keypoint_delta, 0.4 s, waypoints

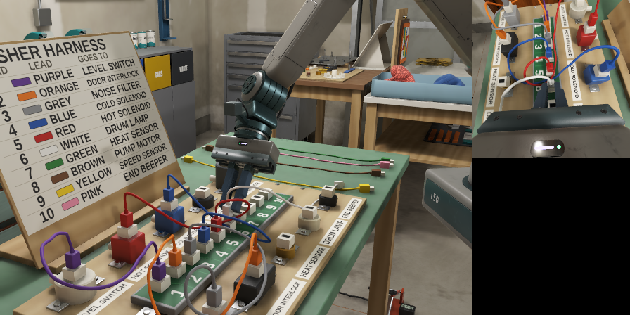R -9 348 826, -28 77 -57, -89 0 45, 13. Base. Camera 417, 0 30 95, 100 0 0

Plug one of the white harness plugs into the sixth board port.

R499507499489501506512501494 B500500500
